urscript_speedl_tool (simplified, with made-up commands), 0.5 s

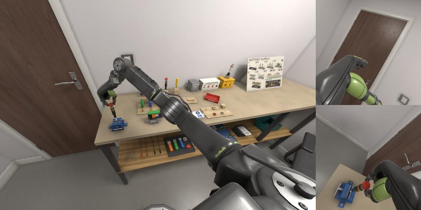R -257 353 443, -1 100 0, -100 -1 -9, 7, tips 6 30 124, 17 59 126, 7 45 69, -10 41 62, -21 41 56. L -409 54 156, 23 16 96, 87 40 -28, 96, tips 15 12 123, 21 -106 124, 4 -106 125, -13 -107 122, -28 -104 102. Base. Head -25 39. Camera 1388, 0 63 78, 100 0 0

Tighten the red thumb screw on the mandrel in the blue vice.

right: speedl(in_tool([-0.001, -0.001, 0.000, 0.00, 0.00, 0.00]), a=5)
right: rq_move(215)
right: set_thumb([-0.001, -0.048, 0.010])
right: set_index([-0.005, 0.047, 0.013])
right: set_middle([0.000, 0.000, 0.000])
right: set_ring([0.000, 0.000, 0.000])
right: set_little([0.000, 0.000, 0.000])
left: speedl(in_tool([0.000, 0.000, 0.000, 0.00, 0.00, 0.00]), a=5)
left: rq_move(0)
left: set_thumb([0.000, 0.000, 0.000])
left: set_index([0.000, 0.000, 0.000])
left: set_middle([0.000, 0.000, 0.000])
left: set_ring([0.000, 0.000, 0.000])
left: set_little([0.000, 0.000, 0.000])
set_base([0.000, 0.000, 0.000])
set_head([0.00, 0.00])
